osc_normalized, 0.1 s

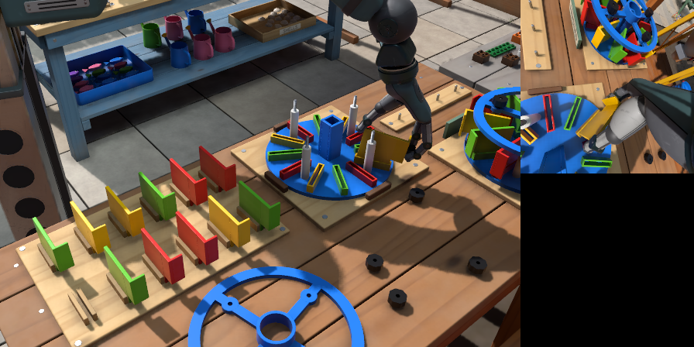R 596 -423 76, -35 16 -92, 79 -48 -38, 88, tips 16 -6 124, 21 99 126, 4 96 126. Base. Camera 128 -1149 680, 22 74 -64, 96 -29 0

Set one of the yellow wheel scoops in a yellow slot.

[-0.004, 0.000, -0.016, -0.024, -0.034, 0.000, -0.53, 0.000, 0.000, 0.000, 0.000, 0.000, 0.000, 0.000, 0.000, 0.000, 0.000, 0.000, 0.000]
